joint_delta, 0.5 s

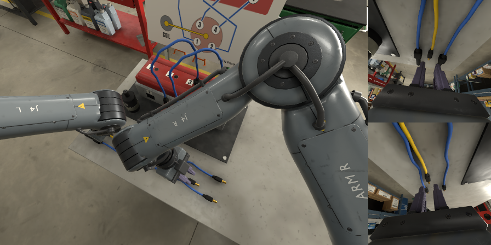R joints 113 -10 -122 103 -71 42 -39, 295 -38 66, -34 -42 -84, 78 -63 0, 22. L joints 116 19 -135 108 -72 -11 -134, 520 253 67, 33 43 -84, -79 61 0, 24. Torso joints 403. Base. Head -10 64. Camera 221 -11 636, 43 -8 -90, -17 -98 0

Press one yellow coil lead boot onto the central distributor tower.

R492538522596506458558507 L500500500500500500500500 B500500500 E499500
